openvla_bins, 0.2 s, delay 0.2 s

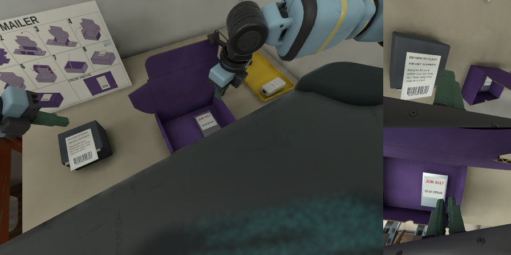R 88 -106 513, -9 42 91, 70 -62 35, 7. L -346 -16 444, 40 14 90, 75 -61 -24, 0. Base. Head -30 61. Camera 540, 0 -49 -87

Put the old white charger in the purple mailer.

156 111 140 127 106 90 73 128 128 128 128 128 128 0 128 128 128 128 128
